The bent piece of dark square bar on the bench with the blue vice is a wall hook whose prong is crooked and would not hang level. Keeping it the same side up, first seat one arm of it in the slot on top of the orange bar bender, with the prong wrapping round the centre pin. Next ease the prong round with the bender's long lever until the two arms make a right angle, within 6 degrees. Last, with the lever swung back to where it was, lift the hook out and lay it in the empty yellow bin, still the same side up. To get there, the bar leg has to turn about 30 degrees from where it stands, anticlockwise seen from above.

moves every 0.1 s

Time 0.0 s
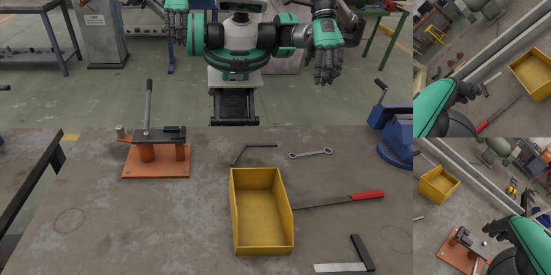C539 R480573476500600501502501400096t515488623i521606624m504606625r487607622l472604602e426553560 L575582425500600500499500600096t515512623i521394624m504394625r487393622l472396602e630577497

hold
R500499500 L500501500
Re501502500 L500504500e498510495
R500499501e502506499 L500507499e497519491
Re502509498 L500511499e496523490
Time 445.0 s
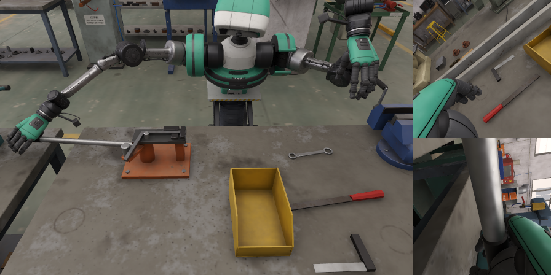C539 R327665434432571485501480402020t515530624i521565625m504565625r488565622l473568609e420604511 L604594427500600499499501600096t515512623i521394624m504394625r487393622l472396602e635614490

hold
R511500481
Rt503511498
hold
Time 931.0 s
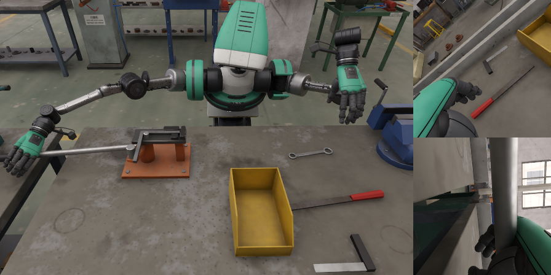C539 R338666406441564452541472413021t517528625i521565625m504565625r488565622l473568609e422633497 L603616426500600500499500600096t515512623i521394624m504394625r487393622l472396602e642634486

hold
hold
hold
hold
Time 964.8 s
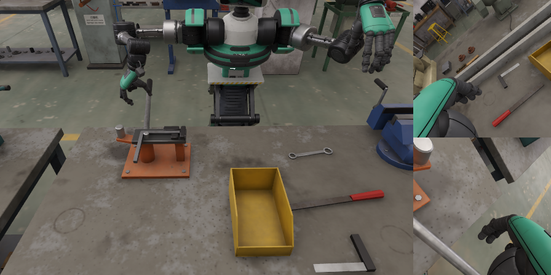C539 R433636478529591529407534485066t515507625i524587626m506589626r490540566l479539560e409594546 L604573425500600500499500600096t515512623i521394624m504394625r487393622l472396602e630590495

R505489475498503505500t500511500i500489500m500488500e505488473
R504489476497503505500t500510500i500488500m500488500e506486477 Le500501500
R505491475498502505500t500509500i500490500m500488500
R507489465497503506500t500504500m500495500
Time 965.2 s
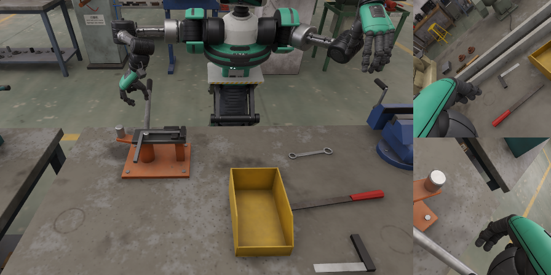C539 R434632467523594525404526488037t515521625i524572626m506574626r490540566l479539560e412589535 L604573425500600500499500600096t515512623i521394624m504394625r487393622l472396602e630590495

R510489455496504508500t500503500i500497500m500495500
R511492450496505509500t500503499i500497499m500497499e524483456
R512495449496505509500t501510498i499494499m500494498r500501498l500500498e530477457
R512498449495505509500t500501500i500501500m500499500r500501500l501500500e535474459
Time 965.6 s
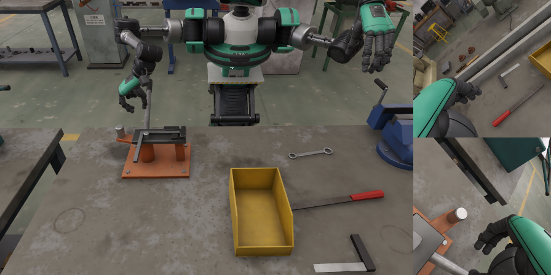C539 R438628446512597520401514494026t515526624i523567625m506568625r490540566l479539559e422581516 L604573425500600500499500600096t515512623i521394624m504394625r487393622l472396602e630590495

R510500449495505509500i500502501l500500501
R509500450495504509500r500500501l500500501
R510502453496504508500i500501500
R508503462496503507500
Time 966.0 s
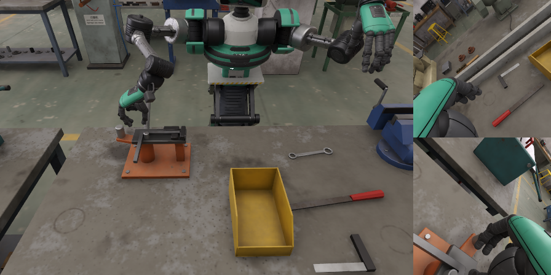C539 R442629425501599514400501500029t515525624i524569626m506568625r490541566l479539560e439577499 L604573425500600500499500600096t515512623i521394624m504394625r487393622l472396602e630590495

R506502473497502505500
R503501487498501503500
hold
hold
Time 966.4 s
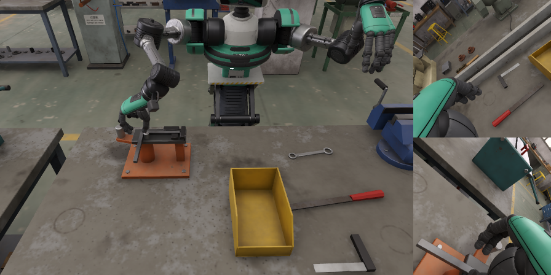C539 R443629417496599511400496502029t515525625i523569625m506568625r490540566l479539560e447578494 L604573425500600500499500600096t515512623i521394624m504394625r487393622l472396602e630590495

hold
hold
L501502500
R500499500 L500504500e497507497
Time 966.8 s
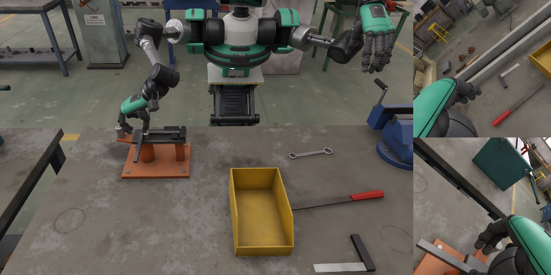C539 R443629417496599511400496502029t515525625i523569625m506568625r490540566l479539560e446578494 L604573425500600500499500600096t515512623i521394624m504394625r487393622l472396602e630590495

Re499502500 L500506500e496510495
Re499504500 L500509499e497512495
Re498506500 L500510499e498513495
R500498500e497508499 L500512500e498515495
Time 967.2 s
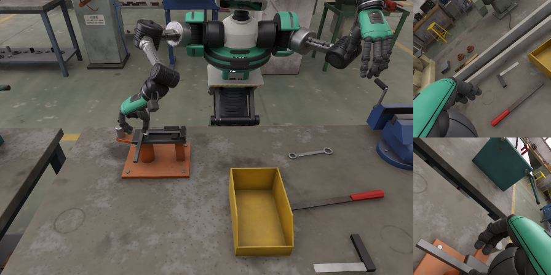C539 R443629417496599511400496502029t515525625i523569625m506568625r490540566l479539560e446580494 L604577425500600500499500600096t515512623i521394624m504394625r487393622l472396602e629596493

Re497509499 L500514500e500516495
Re497510499 L500515500e503516496
R500499501e497512499 L500518500e506517496
Re497512499 L500518500e506517497
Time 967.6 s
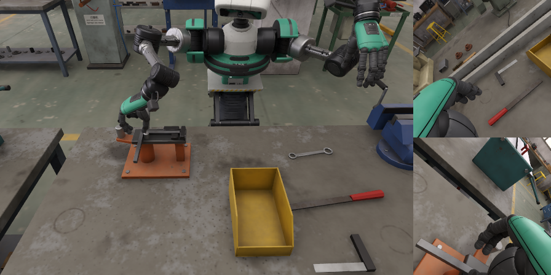C539 R443629417496599511400496502029t515525625i523569625m506568625r490540566l479539560e444584493 L604584424500600500499500600096t515512623i521394624m504394625r487393622l472396602e630603491

Re497512498 L500520500501500500500e507518498
Re498511499 L500520501e508518498
Re498512498 L500522501e508521497
Re500508499 L500522500e508520498
